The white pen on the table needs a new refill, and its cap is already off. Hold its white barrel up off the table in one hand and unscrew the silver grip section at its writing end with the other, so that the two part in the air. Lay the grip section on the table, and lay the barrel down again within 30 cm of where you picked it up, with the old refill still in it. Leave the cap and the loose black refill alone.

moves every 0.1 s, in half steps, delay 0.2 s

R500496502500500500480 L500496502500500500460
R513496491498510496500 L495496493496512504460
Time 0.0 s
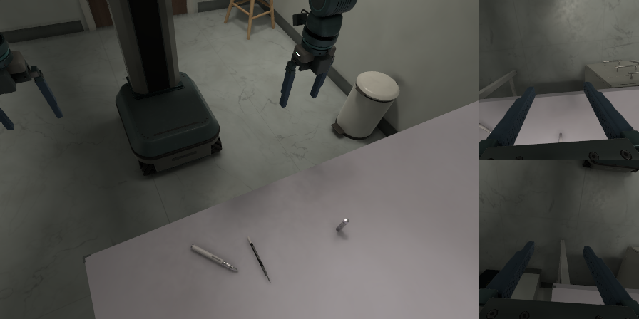C555 R404621350500600499589500545080e400558376 L546621380500600499590500545080e535558403

R534496477495524489500 L486496480491528511460
R558494460494538481500 L477492466482548518500
R582492444492554475500 L469488453471568523500
R595488437495562469500 L465480446464576522460
R597482438497564468500 L467472444458576520465
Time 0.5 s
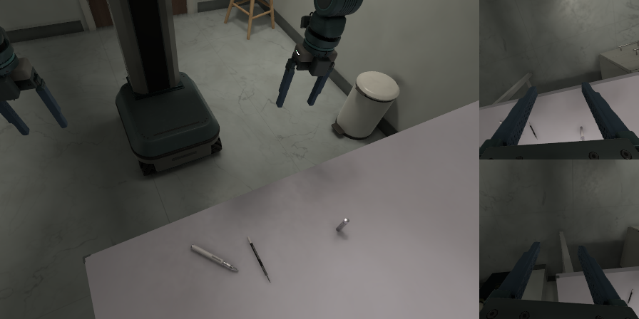C555 R416620342512599494598490519060e405558371 L541620373486598489598515511059e539558403

R597478438502566464500 L471464445452574515500
R598474442506566462500 L473460447449572511500
R596472442508566461500 L477454447443570506500
R596468444512564459500 L481448448439566504500
R596464446518564458500 L485440448436560501500
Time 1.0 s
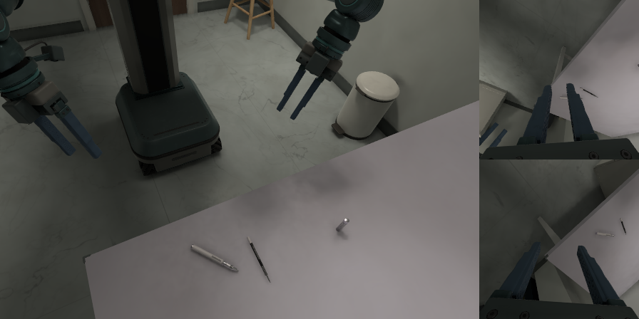C555 R442615325536592482583460461060e414558361 L534611358459585466579514440024e547558401

R594462447521562456500 L489436449432556497500
R594458447525562454500 L495430451426552492500
R594454449529560453500 L501426456423548488500
R589452451533558451500 L506422458421542484500
R589450451535556449500 L510416461419536482500
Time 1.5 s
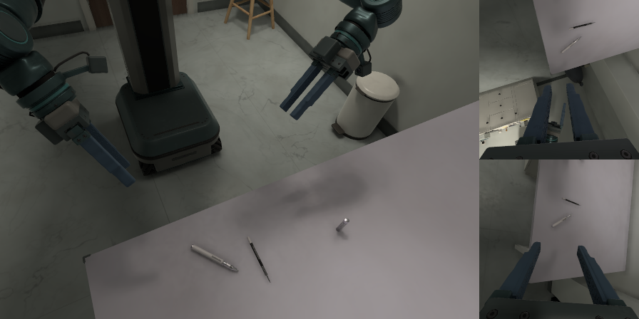C555 R468606310558577473527451417060e425558352 L532595344440559446539462416024e556558400

R587448453539554450500 L516414463418530480500
R585446454544552448500 L523410468416524477500
R568452463537544456500 L525422476430516479500
R547464475527530469500 L518442486449508485500
R532472483521520476500 L513454491463504488500
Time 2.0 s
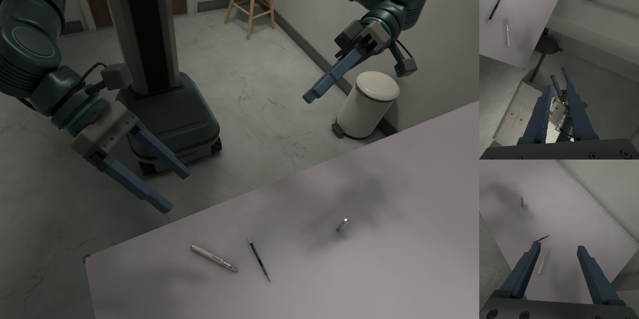C555 R490595298574558466468486406060e436558343 L537575335433526431508410458024e565558399

R517480490512512485500 L509470495477502494500
R506488497 L504484498
L500492502498500500500
R500494502500500500500
hold
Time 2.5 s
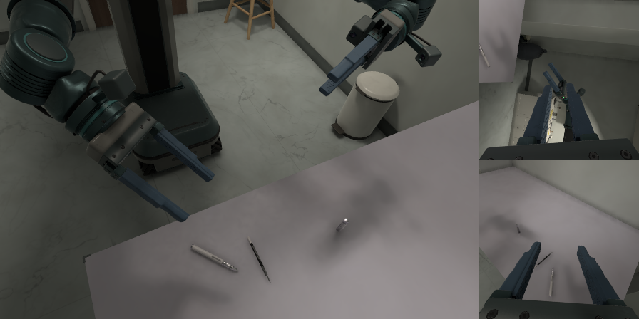C555 R495591295577553464458500409060e438558342 L539569333432517428502403475024e567558399

hold
hold
hold
L498494504
hold
L498494502
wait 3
R500498502 L500498502
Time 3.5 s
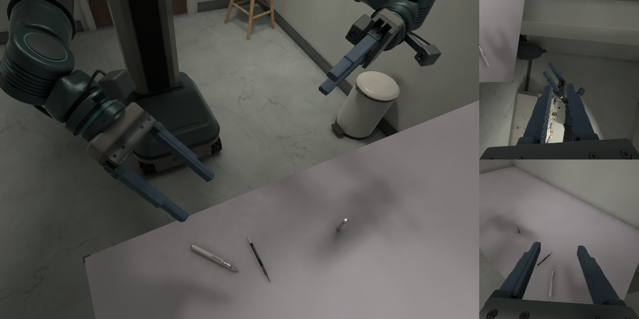C555 R495591295577553464458500409060e439558342 L539569333432517428502403475024e567558399

R500508502e500512498 L500506502e502512498
R500518502e500524498 L498516502e502524498
R498528502e500536500 L498528502e502536498
R498536502e500538498 L500536502e502538498
R500546502e502544496 L500544502e502544498
R500552502e506546497 L500552502e500546496
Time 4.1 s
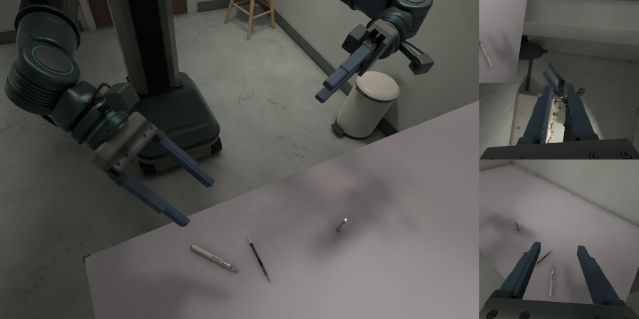C555 R495598295577553464458500409060e438564342 L538576333432517428502403475024e567564399

R500550502e504544496 L498550502e500544498
R500546502e502544496 L498546502e500544498
R500544502e502544498 L500544502e502544498
R500546502e502544498 L500546502e502544498
R498546502e502544498 L500544502e502544498
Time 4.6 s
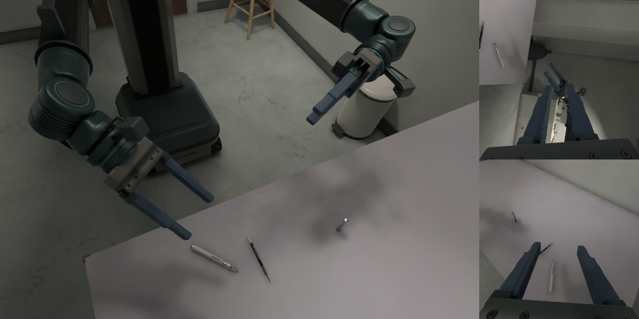C555 R495613295576554464458500409060e439577342 L539590333433519429501403474024e567577399

R498546502e500544498 L498544502e502544498
R500544502e500544498 L500542502e502544498
R500544502e502544498 L500544502e502544498
R500544502e502544498 L500544502e502544498
R498546502e502544496 L498546502e500544498
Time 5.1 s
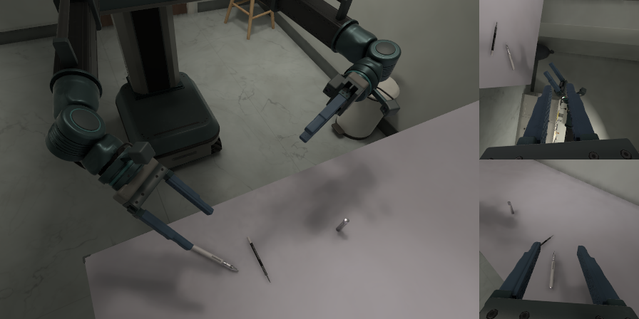C555 R495624295576554464458500409060e439589342 L539602333433519429501403474024e567589399

R498546502e500544496 L498544502e500544498
R500544500e502544496 L500544502e502544498
R500544500e502544496 L500544502e502544498
R500544502e502544498 L500542502e502544498
R500546502e502544498 L500544502e502544498
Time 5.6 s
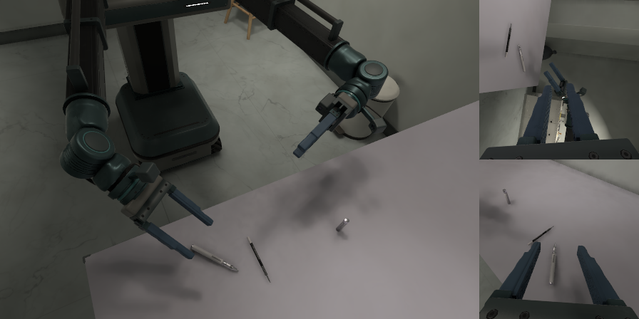C555 R495636295576554464458500409060e439602341 L539614333433519429501404474024e567602399

R500544502e502544498 L500544502e502544498
R500542502e500544498 L500542502e502544498
R498536502e498544500 L498536502e502544498
R498528502e496540500 L498526502e502540498
R500516502e498524498 L500514502498500502500e502524498
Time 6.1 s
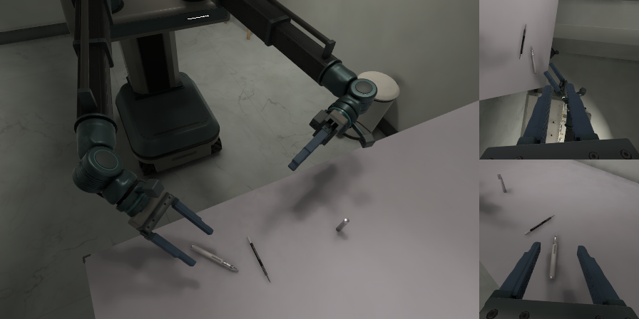C555 R495648295577553464458500409060e439614342 L538626333432518428501403474024e567614399

L500502502
hold
hold
hold
R510508499501500506474
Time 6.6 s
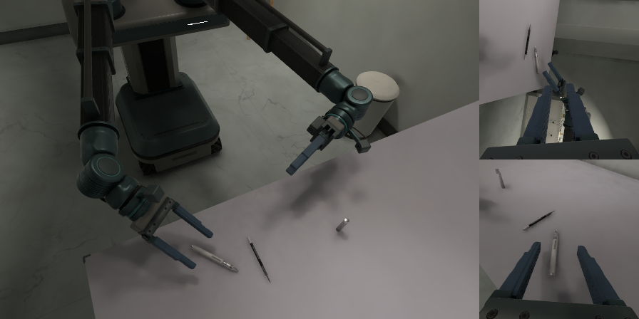C555 R495651295577553464458500409060e439617342 L538629333432517428502403475024e567617399

R520520500505502513500
R524530498508502517500
R520534500510502519500
R512528499508502517500
R504514502505500511500
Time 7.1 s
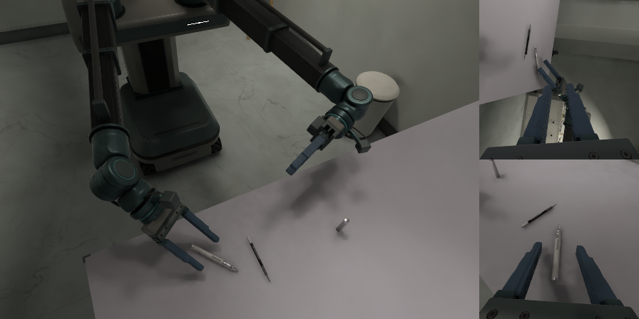C555 R499657295570563466457500410042e447617340 L538629333432517428502403475024e567617399

R498504502
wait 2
R500496500500500500500
R500498500
R500498502500500502500
hold
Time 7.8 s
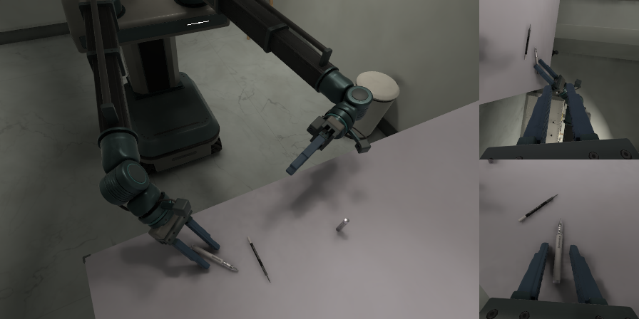C555 R500660295567567468457500410034e449617338 L538629333432517428502403475024e567617399

hold
R500496500500500500466
R500494500
R500494500500500500500
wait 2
R500494502
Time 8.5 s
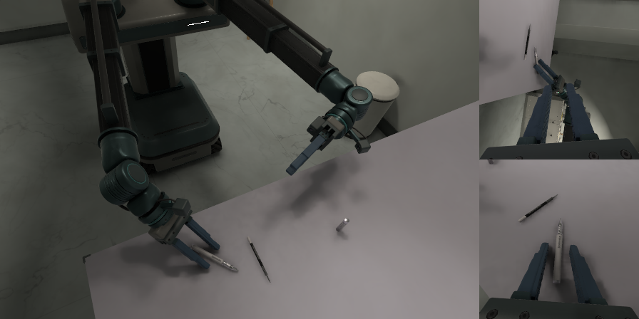C555 R500660295567567467456500410020e449618339 L538629333432517428502403475024e567618399

hold
hold
R500486502498500496500
R500476504495498491500
R497458510488492483500
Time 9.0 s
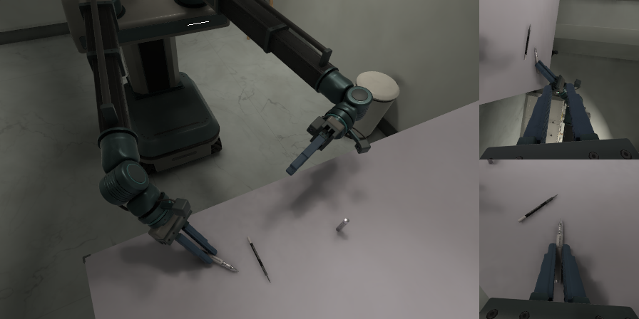C555 R500659295568566467457500410009e448618339 L539629333432517428502403475024e567618399

R504440517480484476500
R527438529468462481500
R550448539455444489500
R558456544448436495500
R558456546446436493500
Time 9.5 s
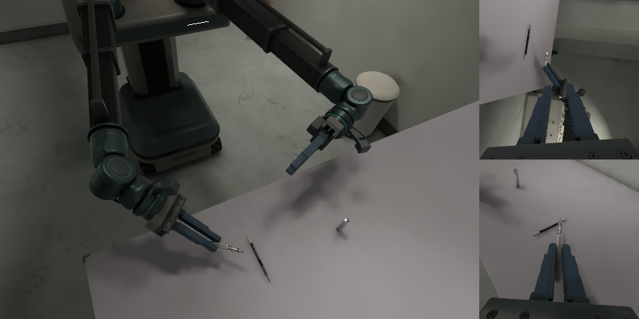C555 R506648301584548474480483403009e444618340 L539629333432517428502403475024e567618399

R554454546443440488500
R550450545441442484500
R542448544440446480500
R538448542440450476500
R527454533450462477500
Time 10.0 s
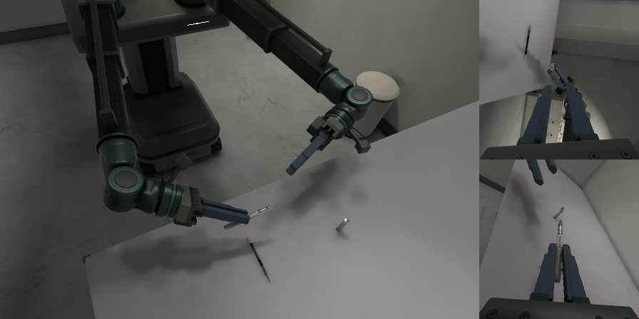C555 R519637312595530503523435428009e450618334 L538629333432517428502403475024e567618399

R518462524462472480500
R509476515479484488500
hold
R500494502498500500500
R498494502
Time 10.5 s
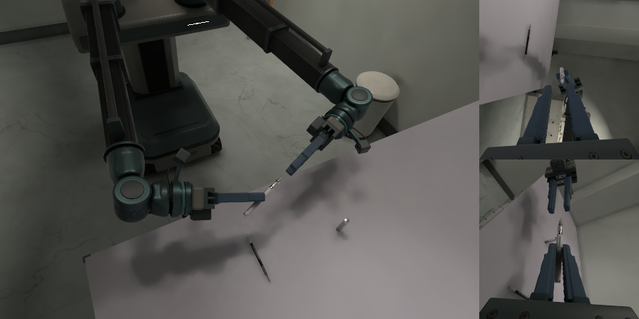C555 R524630318597519517525414455009e454618330 L538629333432517428502403475024e567618399

hold
hold
hold
R500494500 L492494495
L485494488500500498500
R500492502502500500500 L476496479
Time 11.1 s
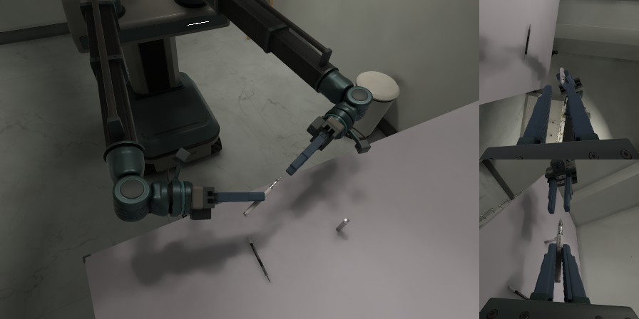C555 R524630318597519517525414456009e454618331 L538629333432517428502403475024e567618399

L472494475
L471494473498500500500
L473494473
L476496477
L482496482
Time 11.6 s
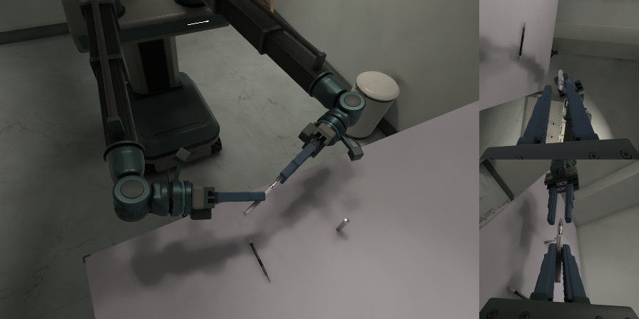C555 R524630318597519517525414455009e454617331 L531629326432517428501403476024e561617392

hold
hold
L500496502498500500476
hold
hold
hold
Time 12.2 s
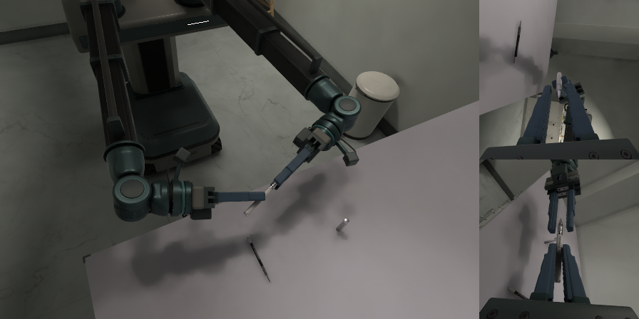C555 R524630318597519517525414455009e454617331 L529629324432517428501403476024e559617390

hold
hold
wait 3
L500494502531490533500
L500494502562482567500
L500494502576480582500
